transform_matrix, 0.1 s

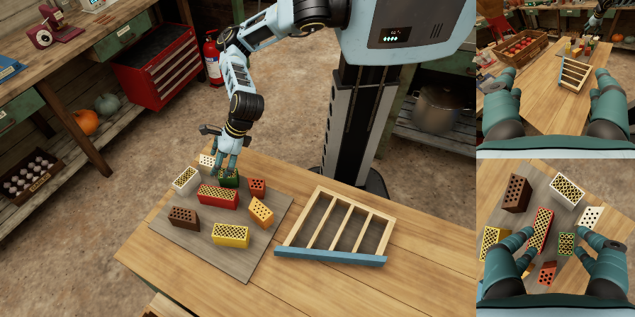R 282 -508 153, 6 -45 -89, -100 -7 -3, 62, tips 19 -39 131, 19 39 131, -19 39 131, -19 -39 131. L 517 131 340, 8 -93 -36, -99 -4 -12, 112, tips 19 66 131, 19 -66 131, -19 -66 131, -19 66 131. Base. Camera 831 -352 824, -64 -11 -76, -3 99 -13
right matrix: 0.052 -0.997 0.057 0.282 -0.888 -0.072 -0.455 -0.508 0.458 -0.027 -0.889 0.153; gripper: 0.062; thumb: 0.019 -0.039 0.131; index: 0.019 0.039 0.131; middle: -0.019 0.039 0.131; ring: -0.019 -0.039 0.131
left matrix: -0.095 -0.992 0.078 0.517 -0.364 -0.038 -0.931 0.131 0.927 -0.117 -0.358 0.340; gripper: 0.112; thumb: 0.019 0.066 0.131; index: 0.019 -0.066 0.131; middle: -0.019 -0.066 0.131; ring: -0.019 0.066 0.131
base: 0.000 0.000 0.000

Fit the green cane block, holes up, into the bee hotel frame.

right matrix: -0.021 -1.000 -0.010 0.261 -0.880 0.024 -0.474 -0.509 0.474 -0.001 -0.880 0.115; thumb: 0.019 -0.038 0.131
left matrix: -0.095 -0.992 0.078 0.517 -0.364 -0.038 -0.931 0.131 0.927 -0.116 -0.357 0.340
